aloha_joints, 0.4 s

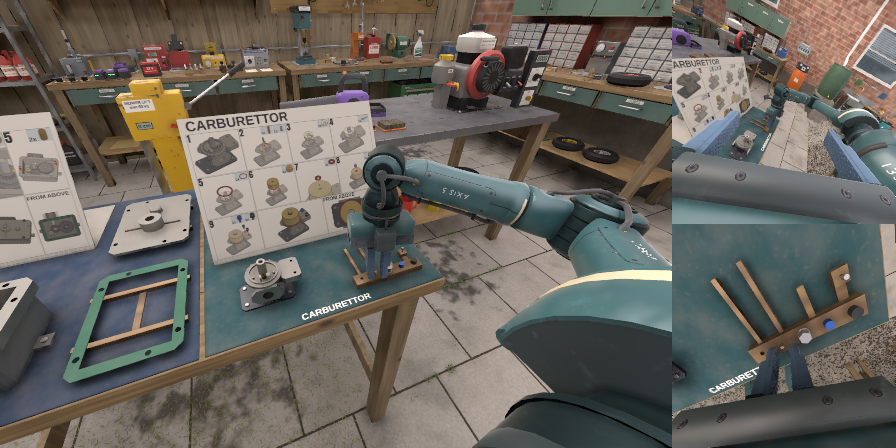R joints 59 63 -57 113 -94 103 69, 388 -291 31, -12 5 -99, -39 -92 0, 15. L joints 53 32 -2 106 -64 87 -11, 414 144 354, 2 -99 -16, -97 -5 22, 110. Torso joints 351. Base. Camera 105 -42 429, 69 -39 -61, -49 -87 0
[0.932, 0.563, -0.040, 1.851, -1.116, 1.525, -0.189, 1.00, 1.025, 1.094, -0.990, 1.966, -1.635, 1.792, 1.213, 0.14, 0.351, 0.000, 0.000, 0.000]

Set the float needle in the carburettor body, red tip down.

[0.932, 0.563, -0.040, 1.851, -1.116, 1.525, -0.189, 1.00, 1.025, 1.094, -0.990, 1.966, -1.636, 1.791, 1.213, 0.00, 0.351, 0.000, 0.000, 0.000]
